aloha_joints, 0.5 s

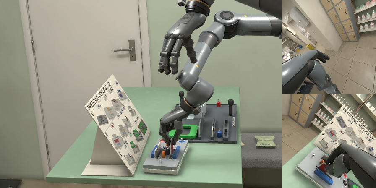R joints 95 28 -103 76 -118 62 -85, 621 5 96, 3 -5 -100, 97 -24 4, 0, tips 17 39 123, 24 55 125, 6 55 125, -13 42 57. L joints 101 82 -72 83 -106 97 -117, 602 336 463, 0 0 -100, -71 -70 0, 96, tips 17 13 122, 29 -106 123, 6 -107 125, -18 -107 121. Torso joints 759. Camera 682 1517 748, 2 -96 -29, -100 0 -7
[1.763, 1.428, -1.254, 1.449, -1.852, 1.691, -2.044, 1.00, 0.017, 0.013, 0.122, 0.029, -0.106, 0.123, 0.006, -0.107, 0.125, -0.018, -0.107, 0.121, 1.653, 0.495, -1.806, 1.321, -2.067, 1.081, -1.490, 0.00, 0.017, 0.039, 0.123, 0.024, 0.055, 0.125, 0.006, 0.055, 0.125, -0.013, 0.042, 0.057, 0.759]

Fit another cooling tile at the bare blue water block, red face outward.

[1.764, 1.428, -1.254, 1.450, -1.852, 1.691, -2.044, 1.00, 0.017, 0.013, 0.122, 0.029, -0.106, 0.123, 0.006, -0.107, 0.125, -0.018, -0.107, 0.121, 1.639, 0.416, -1.822, 1.239, -2.056, 1.126, -1.536, 0.00, 0.018, 0.048, 0.120, 0.024, 0.050, 0.123, 0.006, 0.051, 0.123, -0.013, 0.041, 0.058, 0.759]
